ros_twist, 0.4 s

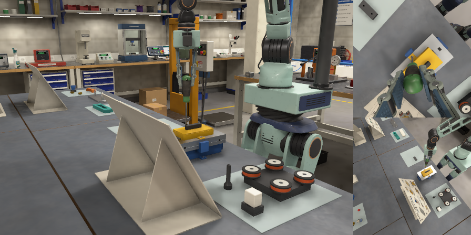R 406 -103 271, 0 0 -100, -87 50 0, 31. Base. Camera 1078 878 442, -52 -81 -26, -84 54 0

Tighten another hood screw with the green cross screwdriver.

twist: {linear: {x: 0.014, y: -0.002, z: -0.001}, angular: {x: -0.01, y: 0.01, z: 2.14}}
gripper: {position: 0.000}
cmd_vel: {linear: {x: 0.000, y: 0.000}, angular: {z: 0.000}}
